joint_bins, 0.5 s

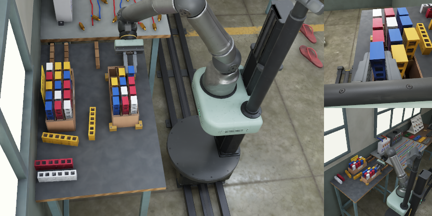R joints -14 29 -47 120 66 101 24, 432 24 946, 1 91 -42, 100 0 2, 22. Torso joints 410. Base. Camera 562 994 2093, -16 -56 -81, -98 15 9

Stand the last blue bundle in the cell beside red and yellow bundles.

131 133 131 129 130 128 123 33 128 128 128 128
